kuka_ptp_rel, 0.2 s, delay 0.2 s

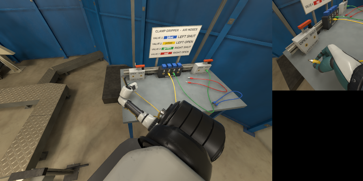R joints 5 16 86 -35 -67 138, 487 -468 65, 73 -19 -65, -33 -94 -9, 4, tips 16 34 125, 16 60 126, 7 45 62, -10 43 56, -22 42 51. Torso joints 438. Base. Head -48 49. Camera 43 -62 688, 44 -49 -76, -74 -67 0

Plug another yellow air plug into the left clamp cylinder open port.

PTP_REL {A1 7.73, A2 2.97, A3 -7.97, A4 8.28, A5 -4.90, A6 -1.67}
GRIP(0.0)
SET_thumb({thumb_x 0.7, thumb_y 4.1, thumb_z -1.7})
SET_index({index_x 1.0, index_y -3.9, index_z -1.6})
